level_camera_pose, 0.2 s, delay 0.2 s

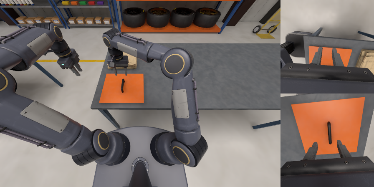R -125 454 438, 0 100 0, -100 0 0, 55. L -378 419 418, 0 100 0, 0 0 100, 27. Base. Head 0 58. Camera 1451, 0 85 53, 100 0 0
R469614360500600500400500500055 L405605354500600500500500600027 B500500500 E500500

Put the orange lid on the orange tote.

R468619360500600500400500500044
